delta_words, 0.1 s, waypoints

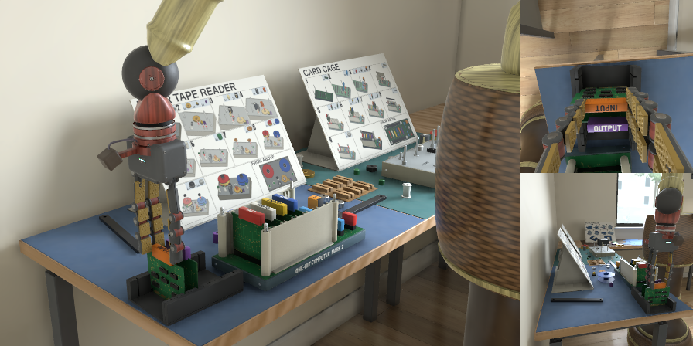R -158 428 916, 1 100 2, -70 0 71, 53. Base. Camera 538, 0 32 95, 100 1 0

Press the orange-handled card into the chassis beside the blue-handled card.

R up 16 tipaway 0 close 9 B500500500
